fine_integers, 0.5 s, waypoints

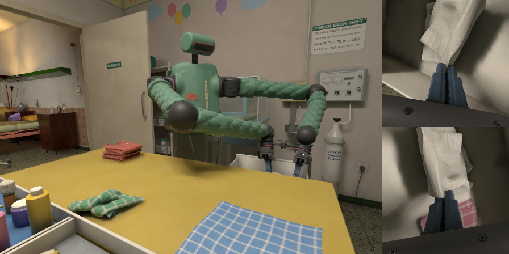R 539 254 763, 45 -15 -88, 61 -67 42, 2. L 613 336 762, 22 -40 -89, -72 55 -43, 3. Base. Camera 1330 -298 1143, -97 20 -16, 21 98 -2
53856,25428,76271,25599,10660,5222,240,61314,33603,76197,-12868,27368,-7367,343,0,0,0

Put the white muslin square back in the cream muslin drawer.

52263,26945,73572,26884,11459,4599,0,59673,35093,73618,-13082,28382,-5470,605,3,-2,-2
